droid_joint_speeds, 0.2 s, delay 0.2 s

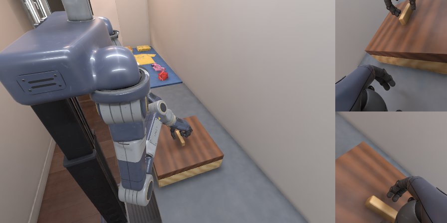R joints -75 -8 20 114 -31 -88 56, 330 -35 143, 1 -4 -100, 100 -8 1, 48, tips 15 15 124, 24 79 125, 7 78 125, -10 40 66, -21 39 59. L joints -62 -59 44 115 62 -37 -37, 282 239 105, 0 0 -100, -73 68 0, 48, tips 15 -16 124, 23 -79 125, 6 -78 125, -10 -40 66, -21 -39 59. Torso joints 723. Base. Camera 64 -524 750, 29 72 -63, 93 -38 -1

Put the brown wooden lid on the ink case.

[0.02, -0.23, 0.38, 0.59, 0.52, 0.03, -0.68, 0.37, 0.000, -0.012, 0.000, 0.000, 0.012, 0.000, 0.000, 0.012, 0.000, 0.000, 0.000, 0.000, 0.000, 0.000, 0.000, 0.23, 0.18, 0.48, 0.17, 0.17, -0.62, -0.14, 0.37, 0.000, 0.012, 0.000, 0.000, -0.011, 0.000, 0.000, -0.012, 0.000, 0.000, 0.000, 0.000, 0.000, 0.000, 0.000, 0.003, 0.000, 0.000, 0.00]
